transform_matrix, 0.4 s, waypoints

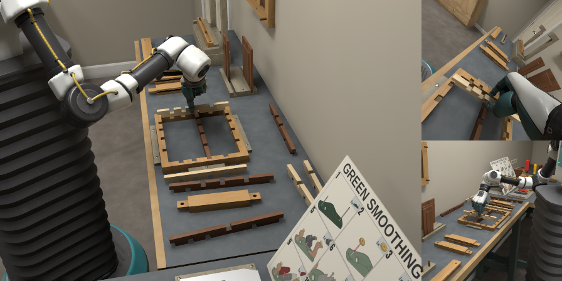R 403 -298 67, 4 1 -100, 50 87 3, 1, tips 15 35 124, 16 57 125, 7 45 63, -10 43 56, -21 40 52. Base. Camera -342 -1369 797, 50 67 -55, 77 -63 -5
matrix: -0.866 0.499 0.042 0.403 0.500 0.866 0.015 -0.298 -0.029 0.034 -0.999 0.067; gripper: 0.001; thumb: 0.015 0.035 0.124; index: 0.016 0.057 0.125; middle: 0.007 0.045 0.063; ring: -0.010 0.043 0.056; little: -0.021 0.040 0.052
base: 0.000 0.000 0.000

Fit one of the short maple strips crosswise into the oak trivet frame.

matrix: -0.866 0.499 0.041 0.403 0.500 0.866 0.014 -0.299 -0.029 0.033 -0.999 0.056; gripper: 0.000; thumb: 0.017 0.048 0.120; index: 0.018 0.045 0.121; little: -0.020 0.040 0.053
